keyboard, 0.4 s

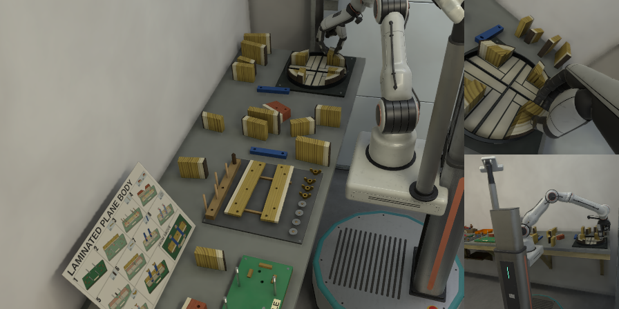R 329 1231 1977, 0 100 0, -95 0 33, 21, tips 22 44 176, 34 87 178, 9 87 178, -14 61 79, -31 60 72. Base. Camera 2164, -6 68 73, 100 9 0

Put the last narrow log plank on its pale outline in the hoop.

> x2 thumb -2 -12 3 index 1 7 2 middle 0 5 2
